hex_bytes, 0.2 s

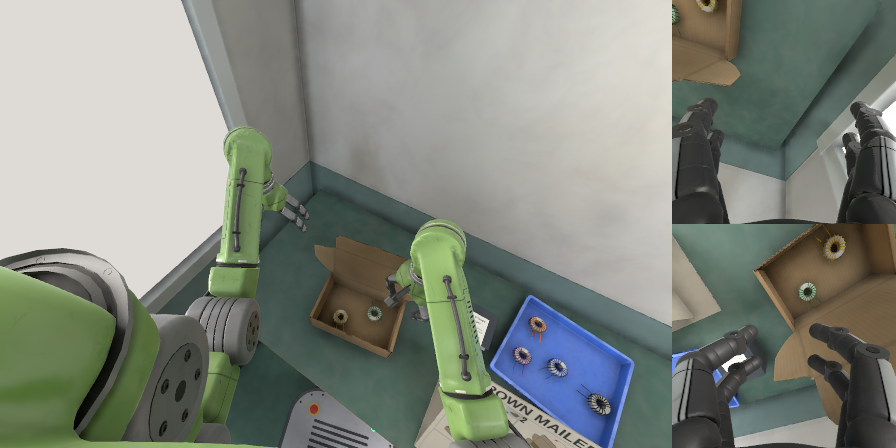R 174 638 249, 3 100 5, -60 -2 80, 50, tips 19 -33 147, 18 33 147, -18 33 146, -18 -33 147. L -155 578 442, 3 99 13, -99 1 14, 126, tips 19 74 147, 18 -74 147, -18 -74 147, -18 74 147. Base. Camera 1666, 0 81 59, 100 0 0

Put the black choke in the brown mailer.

6206F077080B8159A799E800800800800800800800800800800800800800800800800800800000800800800800800800800800800800800800800800800
